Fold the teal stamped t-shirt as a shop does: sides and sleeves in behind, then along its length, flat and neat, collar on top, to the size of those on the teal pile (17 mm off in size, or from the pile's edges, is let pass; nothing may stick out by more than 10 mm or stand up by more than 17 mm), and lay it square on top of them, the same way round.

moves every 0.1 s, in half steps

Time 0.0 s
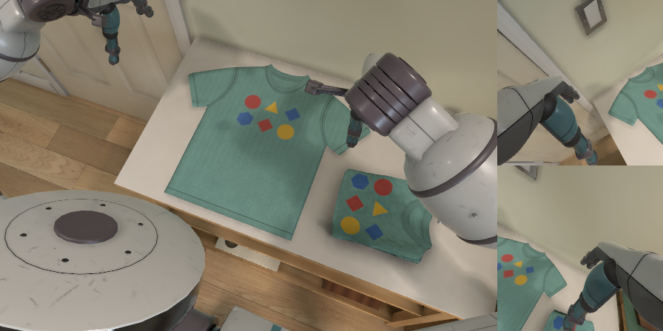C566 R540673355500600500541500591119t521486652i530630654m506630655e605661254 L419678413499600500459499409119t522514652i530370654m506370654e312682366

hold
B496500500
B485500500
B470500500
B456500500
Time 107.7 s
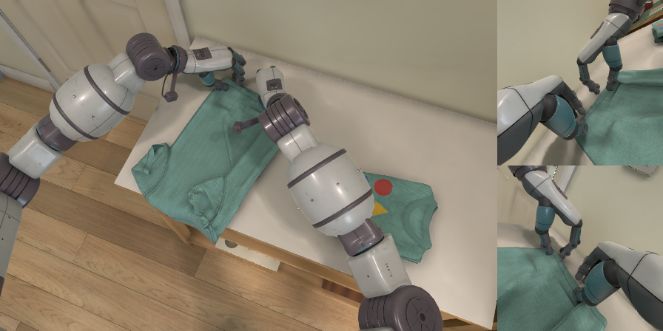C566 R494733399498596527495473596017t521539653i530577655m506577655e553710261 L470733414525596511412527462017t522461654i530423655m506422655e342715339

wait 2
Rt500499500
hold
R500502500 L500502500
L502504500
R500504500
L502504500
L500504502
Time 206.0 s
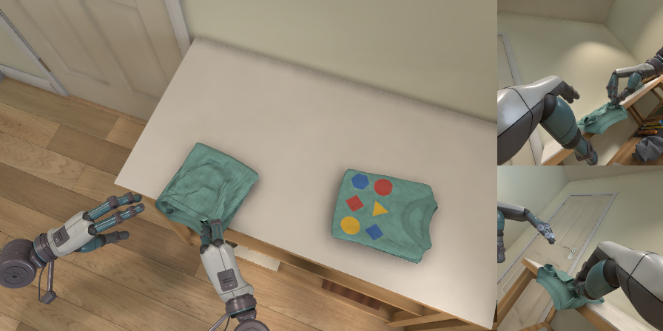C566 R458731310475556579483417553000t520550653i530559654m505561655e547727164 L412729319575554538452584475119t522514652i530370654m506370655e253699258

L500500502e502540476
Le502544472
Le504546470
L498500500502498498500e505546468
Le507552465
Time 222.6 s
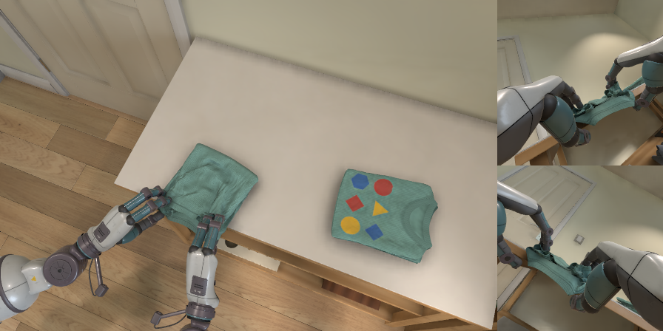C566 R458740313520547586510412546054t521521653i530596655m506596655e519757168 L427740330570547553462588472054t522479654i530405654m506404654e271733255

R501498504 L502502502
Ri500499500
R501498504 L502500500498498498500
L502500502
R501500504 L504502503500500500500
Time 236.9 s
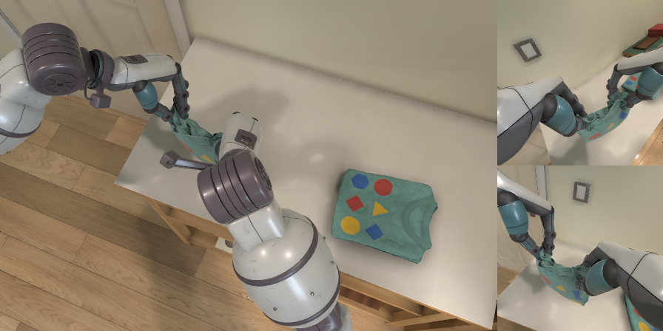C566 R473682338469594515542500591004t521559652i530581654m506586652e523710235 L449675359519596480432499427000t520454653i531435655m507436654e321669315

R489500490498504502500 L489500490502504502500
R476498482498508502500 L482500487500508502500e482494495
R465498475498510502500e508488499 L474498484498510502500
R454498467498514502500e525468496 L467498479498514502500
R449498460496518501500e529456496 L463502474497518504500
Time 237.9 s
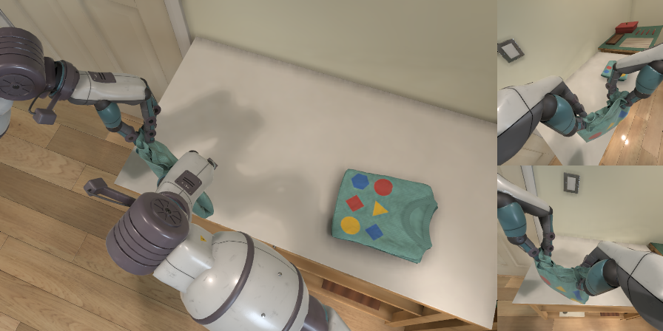C566 R449682320469593519565506576004t520559652i530581654m506586652e530693237 L432675346509596473415494447000t521454653i531435655m507436654e308670311

R442498457495518503500e496434524 L460502470497520506500
R439498459495518503500e492430527 L460500468497520504500
R437498458495518503500e487428530 L460500468497520504500
R437498458497520504500e481424532 L460500468497520506500
R439498459497520504500e477426531 L460500468497520506500
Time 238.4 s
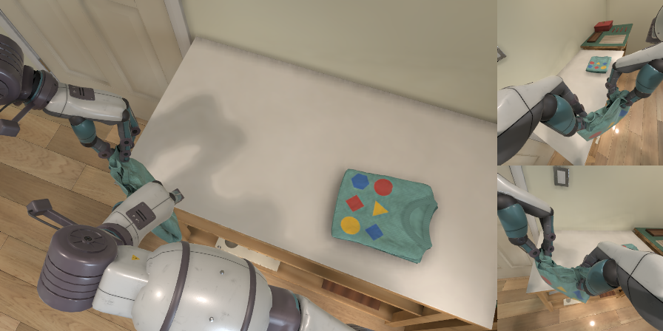C566 R433682308470593523577510563004t519559652i530580654m506586652e527674244 L421676337500596471407489464000t521454654i531435655m507436654e301671308

R441498461495518503500e473422530 L462500468497520504500
R443498463495516503500e467420529 L464502470497518504500
R450498468498514502500t506528486e472428524 L469502475497516506500
R461498474498512502500e473446520 L477500478497512504500
R474498482498508502500e482466513 L484500485498508502500
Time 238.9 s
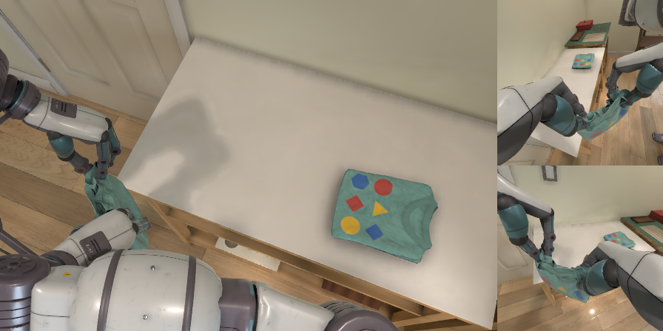C566 R419682299471592526586513550004t519559651i530580654m506587653e519655251 L411676330493595470403486479000t521454654i531435655m507436654e296671306

R483500489498504502500e487478508 L489500490498506502500
R491500495
hold
hold
hold
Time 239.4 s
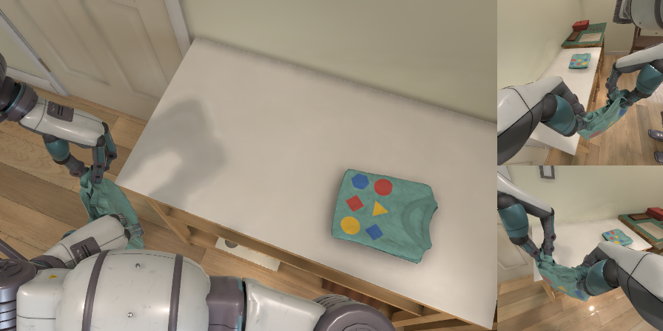C566 R417682297471592526587514548004t519559651i530580654m506587653e518652252 L410676328491595469403485481000t521454654i531435655m507436654e296671305

hold
hold
hold
B502501498
B508502489
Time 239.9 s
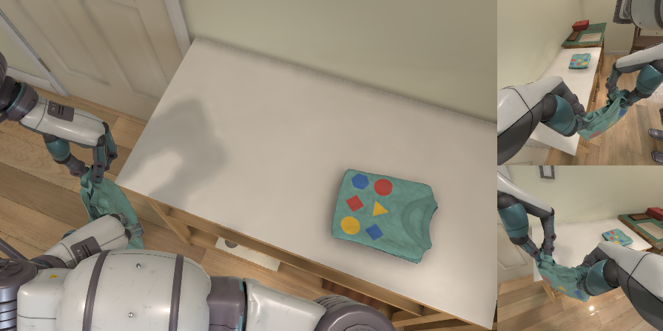C566 R418682297471592526587514548004t519559651i530580654m506587653e518652252 L411676328491595469403485482000t521454654i531435655m507436654e296671306

B517504476
B528507463
B537509451
B544510441
B549511434
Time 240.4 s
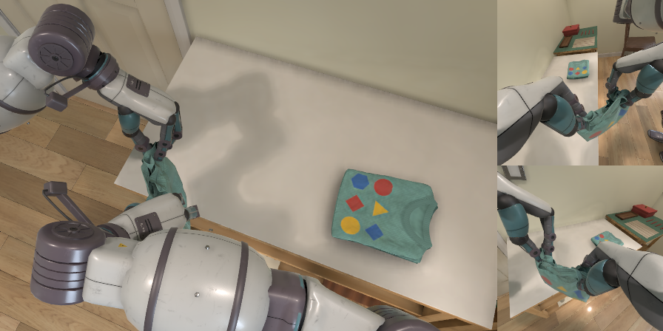C566 R446682309476592530594514532004t518559651i530580654m506587653e535652247 L445676341486595471401485499000t521454654i531435655m507436654e323671334

B553511429
B556512425
B557512424
B555511427
B551510432
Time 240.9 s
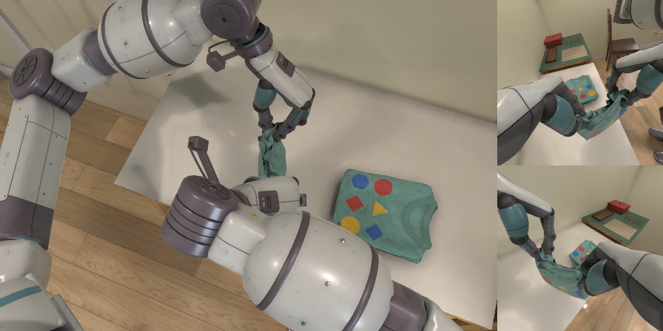C566 R496682317485592536599514505004t517559651i530580654m506587653e563652233 L503676348478594476405485526000t521454654i531435655m507436654e384671374

B546510438
B539509446
B531508457
Lm500510495 B522506469
R496496497500502498500 B513503482
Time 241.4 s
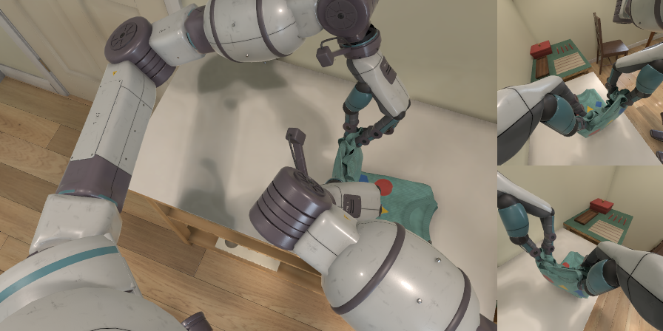C566 R526682314491592538598515488004t517560651i530580654m506587653e579652219 L538676343474594480411484542000t521454654i531435655m506437654e430671391

hold
R494496497
hold
R498500502500500500500
hold
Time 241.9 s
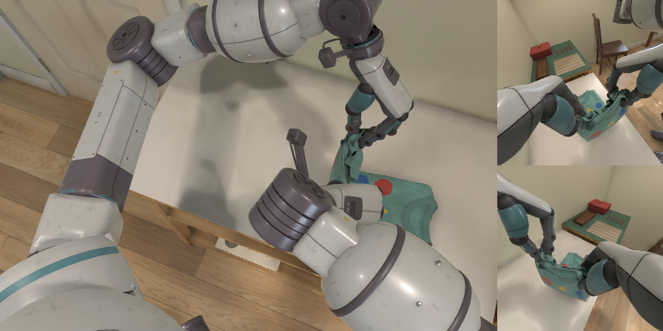C566 R525682314492592538598514487004t517560651i530580654m506587653e580652218 L538676343475595480411485542000t521454654i531435655m506437654e432671392

R504502501
hold
hold
hold
hold
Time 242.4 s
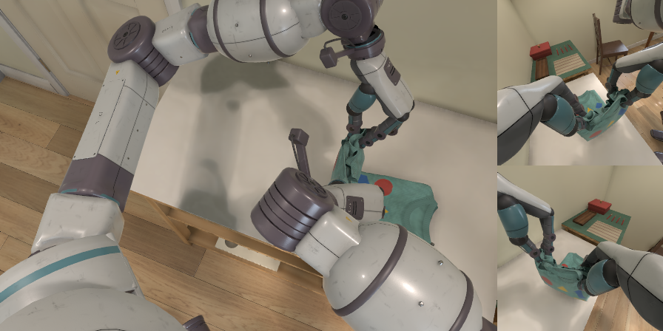C566 R526682314492592538598514487004t517560651i530580654m506587653e580652218 L538676343475595480411485542000t521454654i531435655m506437654e432671392

hold
hold
hold
hold
hold
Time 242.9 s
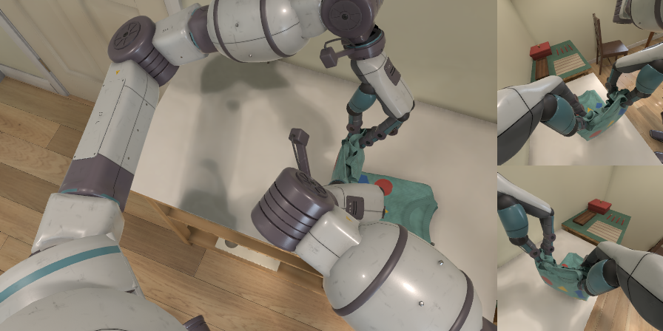C566 R526682314492592538598514487004t517560651i530580654m506587653e580652218 L538676343475595480411485542000t521454654i531435655m506437654e432671392

hold
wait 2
R500502500502500502500e501496494 L502502500502502502500
R502506500503500507500e502488484 L506504501503502507500
R506510501504502513500e506480471 L510508500504502513500
R510512500506502517500e508482461 L514514500506502517500
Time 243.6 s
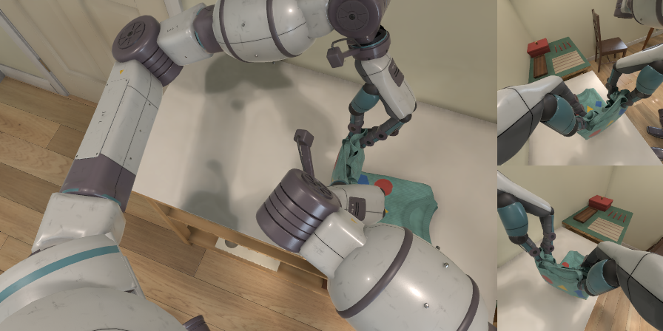C566 R526683314488591539597519487004t517560651i530580654m506587653e581650215 L539677343470594482412480543000t521454654i531435655m506437654e436670391

R512512502507500519500e509484455 L516518500507502519500
R512514502507500521500e509486451 L516516500507502519500
R512514502507502521500e509492453 L514518500507502521500
R512512502509502522500e509506455 L514516500507502521500
R512514502509502522500e510530461 L514520500509502522500m501510495
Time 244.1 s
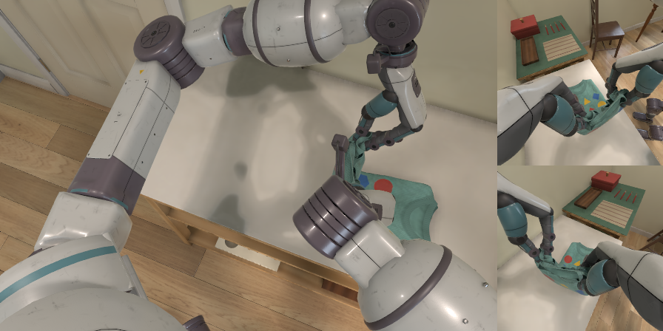C566 R528687315471584545592538488004t517559651i531580654m506587653e584648203 L542681344452587487418461542000t521454654i531435655m506437654e448668388

R512514502507502521500 L514518500509502520500i498525489
R512516502507502519500 L514518500507502519500e538480488
R510514501508500517500 L512516500508502517500e530466490
R506510501506500513500 L508512499506502513500t505463484e519470493
R504506499505500509500 L504506501505502509500m500510495e511478496
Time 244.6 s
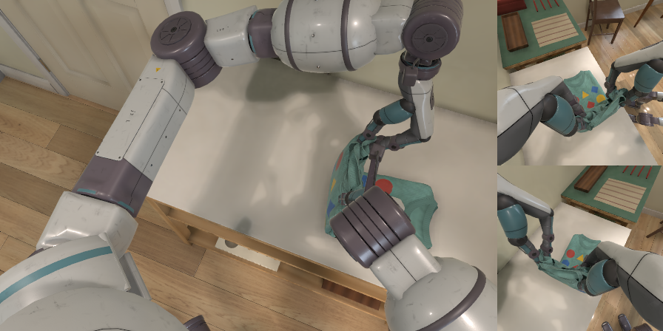C566 R530690315458576550584553489003t517559651i531579654m506587653e585658195 L545686344438578493427445540000t521455654i529436655m506437654e457663386

L502502500i499525488
R500500500500500502500 L502502500
hold
hold
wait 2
R502502500 L502502498
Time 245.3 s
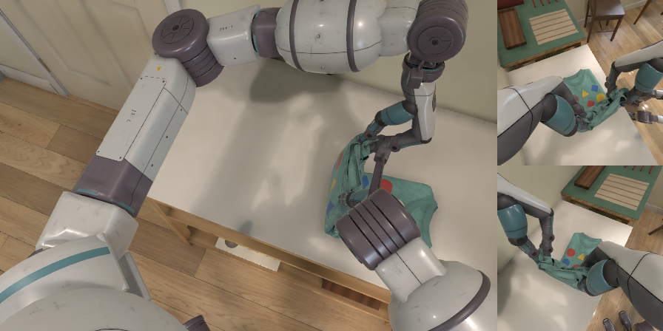C566 R530691315457574551583555490003t517559651i531579654m506587653e586659194 L545686344437577494428444540000t521455654i530436655m505438653e458661385

R506506499502502502500 L504504499500498502500
R510508498 L510508498501498504500
R513510496501500504500 L515512496501500504500
R517514494501500504500 L521516493501502504500e520484491
R523516493503500505500 L526518492501502504500e524472489
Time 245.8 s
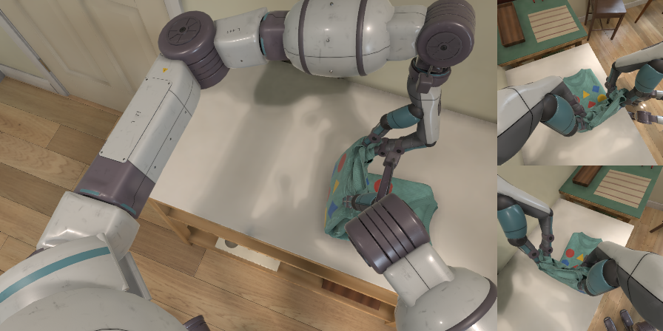C566 R533693315455573552581557490003t517559651i531579654m506587653e586662191 L548689343434575494429441539000t521455654i530436655m505438653e461661384

R526514492503500505500 L530514490503500505500e528480486
R528514490501500506500 L532516489501498504500e531496484
R530510490501498504500 L534514489501500504500
R530512488501500504500 L532516491501500504500
R528512488501500504500m500494499 L532516489501500504500
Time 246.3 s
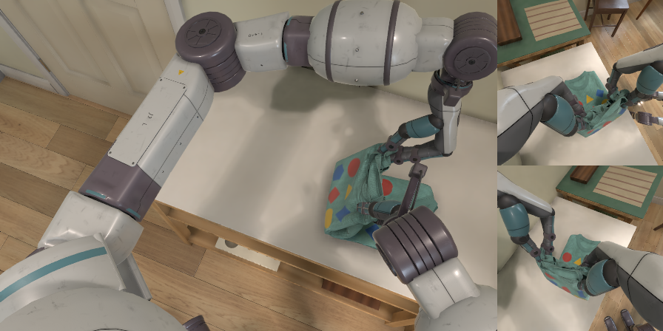C566 R541696313452570553579561491003t517559651i531579654m506587653e586666183 L557693341431572495432437538000t521455654i530436655m505438653e471658379

R528514490501500504500 L530516488501500504500
R527514492503500505500 L530518488503500505500
R526516492503500505500 L528522490503500505500
R524520489501500506500 L526524490501500504500
R524520491501500506500 L526524492501500504500
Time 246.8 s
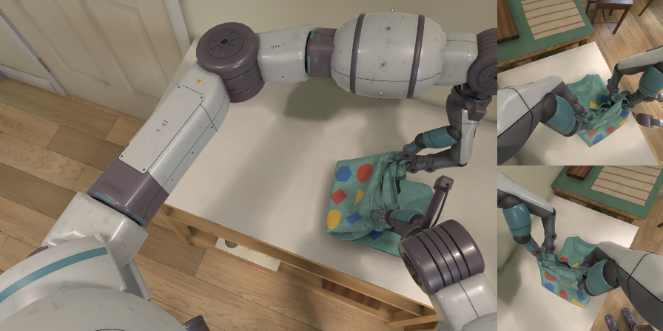C566 R548701310449567554576565492003t517559651i531579654m506587653e586671176 L565698338428569496435434537000t521455654i530436655m505438653e480660374

R523520493503500507500 L526526492503500505500
R521522493503500507500 L526528492503500505500
R519522493503500507500 L524528491503500507500
R517522492e497510479 L519526493503500507500
R515520494501500504500 L517524494
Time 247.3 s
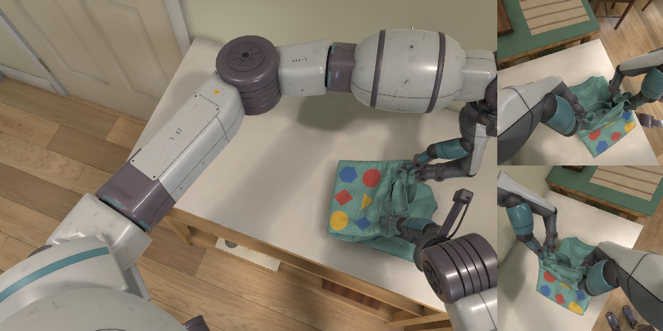C566 R553707308445563555572569494003t517559651i531579654m506587653e585676170 L571705336424565497439429535000t521455654i530436655m505438653e488663368

R513514496501500504500 L513520496502500502500
R509510497 L509514497e511498492
R504506499 L505510497500500502500
hold
R500502500
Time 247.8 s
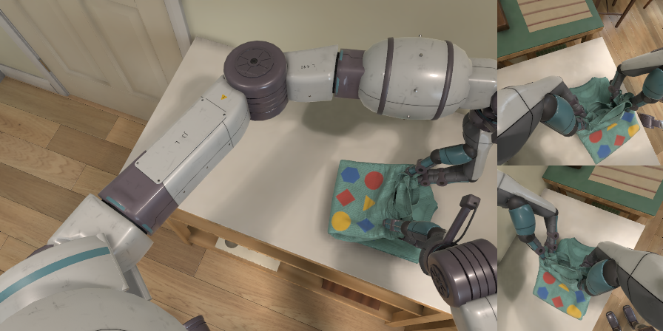C566 R555709308444561555571570494003t517559651i531579654m506587653e585677168 L573708335423563497440428535000t521455654i530437655m505438653e491663366

hold
hold
R500500500502498502500
hold
R500500500500500500500
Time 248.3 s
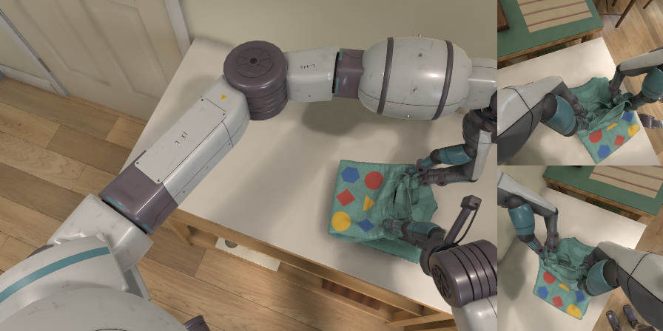C566 R555709308443561555570571495003t517559651i531579654m506587653e584678167 L573708335423563497440428535000t521455654i530437655m505438653e490663366

hold
hold
hold
hold
R502500498 L504502501502502500500
R505502497502498502500 L506506499
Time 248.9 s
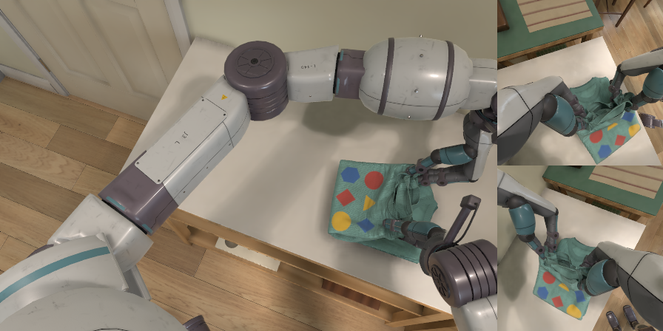C566 R555709308443561555571571495003t517559651i531579654m506587653e584678168 L574709335423563498440428535000t521455654i530437655m505438653e491663366

R509504497501498504500 L511508496502502502500
R511506496 L513510496
R513508496502502502500 L515514494500502502500
R513508496 L515516494500502502500
R513510496500502502500 L515516494502502502500
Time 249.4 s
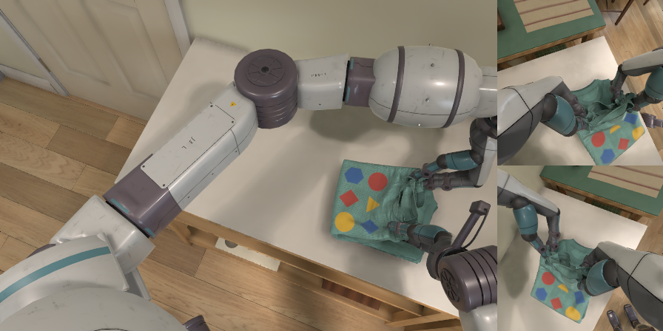C566 R558711307442559556569572495003t517559651i531579654m506587653e584680165 L577712334421562499442427535000t521455654i530437655m505438653e495665362

R513510496500502502500 L513516494502502502500
R511512496502502502500 L513518494
R509512497502502502500 L511518496502502502500
R509512497 L510518498
R509512497500500502500 L510520498
